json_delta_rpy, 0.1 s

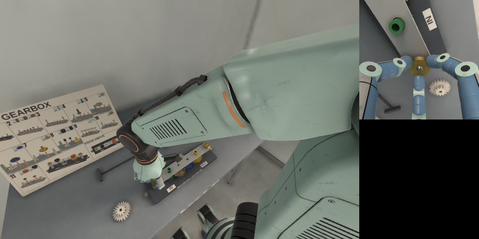R 263 111 84, 0 1 -100, -55 83 0, 23, tips 0 -19 146, 18 9 146, -16 9 145. Base. Camera 47 160 569, 58 -43 -69, -60 -80 0

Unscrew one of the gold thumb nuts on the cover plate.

{"arm": {"position": {"x": 0.0, "y": -0.4, "z": 0.2}, "rotation": {"roll": 0.0, "pitch": -0.1, "yaw": 11.8}, "grip": 0.05, "middle": {"middle_x": 0.1, "middle_y": 1.5, "middle_z": 0.2}}}
